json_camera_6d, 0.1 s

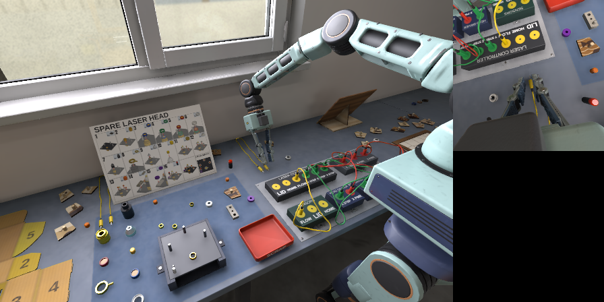R 162 27 893, 25 97 7, -91 26 -31, 19. Base. Camera 587, -4 -82 -57
{"arm": {"position": [0.162, 0.027, 0.893], "rotation": [0.321, -0.010, -0.947, -0.915, 0.256, -0.313], "gripper": 0.019}, "base": [0.000, 0.000, 0.000]}

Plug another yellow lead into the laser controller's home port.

{"arm": {"position": [0.163, 0.028, 0.892], "rotation": [0.320, -0.007, -0.948, -0.915, 0.256, -0.311], "gripper": 0.019}, "base": [0.000, 0.000, 0.000]}
